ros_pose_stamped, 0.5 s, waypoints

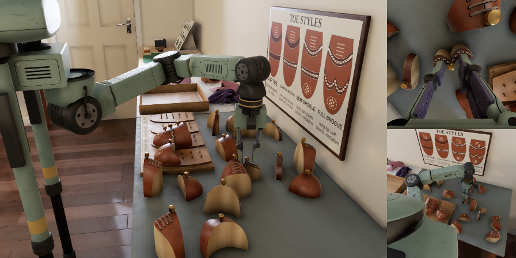R 684 -147 878, 0 1 -100, -92 38 0, 26. Base. Camera 309 -907 1312, 25 89 -39, 96 -28 -1
pose: {position: {x: 0.6837, y: -0.1471, z: 0.8784}, orientation: {x: -0.555, y: 0.832, z: 0.003, w: 0.002}}
gripper: {position: 0.0261}
base: {forward: 0.0000, left: 0.0000, turn_left: 0.000}

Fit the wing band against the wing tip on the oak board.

pose: {position: {x: 0.6841, y: -0.1472, z: 0.8783}, orientation: {x: -0.555, y: 0.832, z: 0.003, w: 0.002}}
gripper: {position: 0.0001}
